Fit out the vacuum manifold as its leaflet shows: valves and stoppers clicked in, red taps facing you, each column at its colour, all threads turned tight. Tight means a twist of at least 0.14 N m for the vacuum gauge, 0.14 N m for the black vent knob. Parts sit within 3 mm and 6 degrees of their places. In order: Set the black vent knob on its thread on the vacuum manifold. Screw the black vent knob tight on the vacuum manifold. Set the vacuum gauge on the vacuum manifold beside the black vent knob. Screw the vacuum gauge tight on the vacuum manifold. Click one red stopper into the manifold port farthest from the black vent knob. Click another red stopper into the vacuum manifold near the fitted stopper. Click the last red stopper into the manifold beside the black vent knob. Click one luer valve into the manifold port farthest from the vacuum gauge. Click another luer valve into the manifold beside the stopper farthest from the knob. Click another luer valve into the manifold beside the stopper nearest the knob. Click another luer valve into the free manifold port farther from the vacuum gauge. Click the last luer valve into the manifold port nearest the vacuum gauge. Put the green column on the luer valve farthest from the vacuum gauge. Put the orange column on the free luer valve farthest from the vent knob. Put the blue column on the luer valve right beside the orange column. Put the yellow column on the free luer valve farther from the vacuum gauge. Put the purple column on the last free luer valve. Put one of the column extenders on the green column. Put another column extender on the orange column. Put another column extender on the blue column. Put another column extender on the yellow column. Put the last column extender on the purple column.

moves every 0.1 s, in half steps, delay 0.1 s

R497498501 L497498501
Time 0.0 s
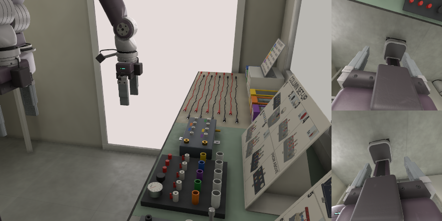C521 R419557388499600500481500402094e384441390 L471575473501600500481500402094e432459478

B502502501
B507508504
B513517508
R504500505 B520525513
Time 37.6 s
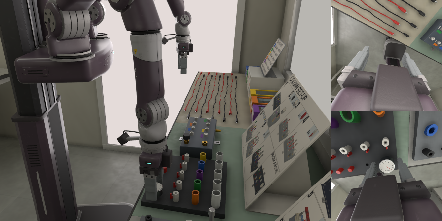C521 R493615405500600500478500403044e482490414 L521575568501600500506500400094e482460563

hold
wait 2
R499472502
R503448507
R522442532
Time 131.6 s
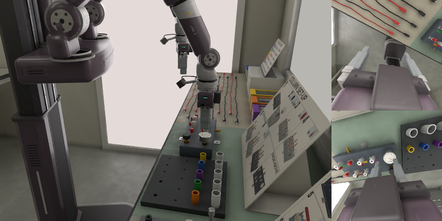C521 R533595462500600500478500403036e494481463 L521575568501600500506500400094e482459563

R475496394
R475502394
R476506392
R475512394
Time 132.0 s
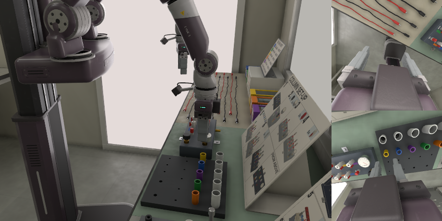C521 R528595437500600501478501403036e492480446 L521575568501600500506500400094e482459563

R475516394
R476524397
R476530399
R480532419
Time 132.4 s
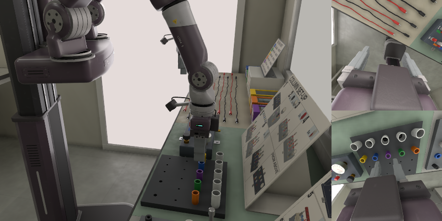C521 R524600416500600501478501403036e489485432 L521575568501600500506500400094e482460563

R486530442
R491520470
R495506489
hold
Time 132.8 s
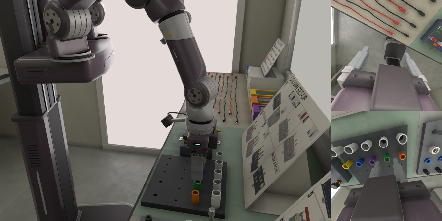C521 R522604408500600500478500403036e489489427 L521575568501600500506500400094e482460563

hold
R500528500500498500500
R500554500
R497552501
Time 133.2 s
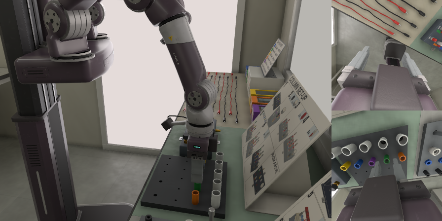C521 R522610408500600500478500402036e490494426 L521575568501600500506500400094e482460563

R497532501
R497514501
hold
hold
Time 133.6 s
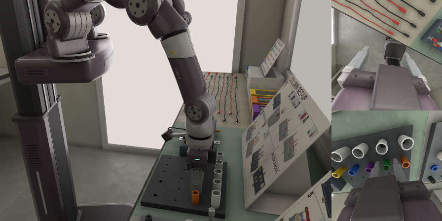C521 R522614408500600500478500402036e491498426 L521575568501600500506500400094e482459563

R499496502498500499479
hold
R499498502500500500500
hold
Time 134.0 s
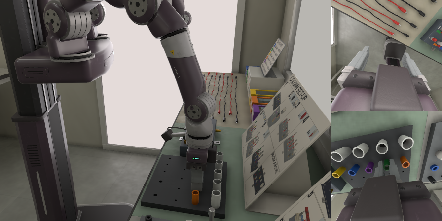C521 R522614408500600500478500402018e491498426 L521575568501600500506500400094e482460563

hold
hold
R498452499
R500410507
R509412544
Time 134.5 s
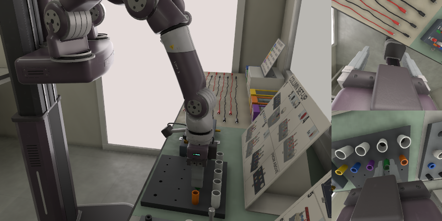C521 R522606408501600500478500402018e489490427 L522575568500600500506500400094e482459563

R515442588
R521466611
R526474619
R524480618
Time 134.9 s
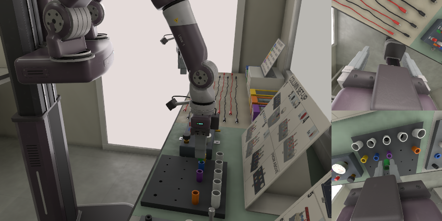C521 R527597428500600499478499402018e491481441 L522575568500600500506500400094e482460563

R523484617
R524486618503500499500
R523488619
R523490619
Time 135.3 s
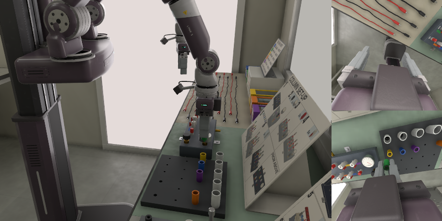C521 R532594452500600499478499402018e494479456 L521575568501600500506500400094e482459563

R523490617
R524492618
R523492619
R523496619503500499500
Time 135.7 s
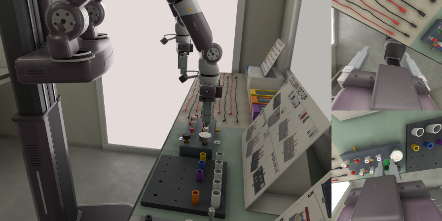C521 R537593473500600499478499402018e495480467 L521575568501600500506500400094e482459563

R524496618
R524498618
R524500615
R517502596
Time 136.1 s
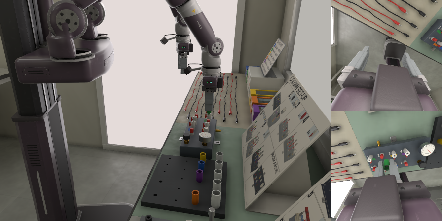C521 R542592497500600499478499402018e496484481 L521575568501600500506500400094e482459563

R511502573
R506500541
hold
R499498502
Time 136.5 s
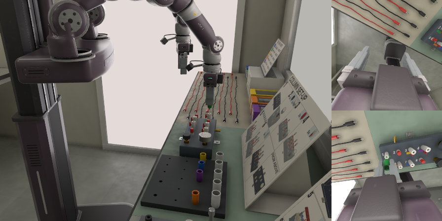C521 R545593510500600500478500402018e497490489 L521575568501600500506500400094e482459563

hold
R498500499
R498510496
R498520496
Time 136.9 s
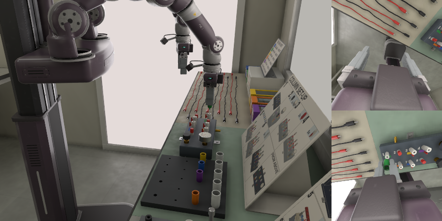C521 R545594510500600500478500402018e497491489 L521575568501600500506500400094e482459563

R497524498
R497520498
R497516498
R498512499
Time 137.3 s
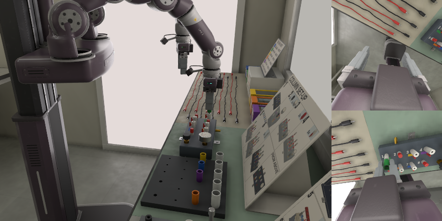C521 R544598510500600500478500402018e497494490 L521575568501600500506500400094e482459563

R498508499
hold
hold
R498502499500500500518
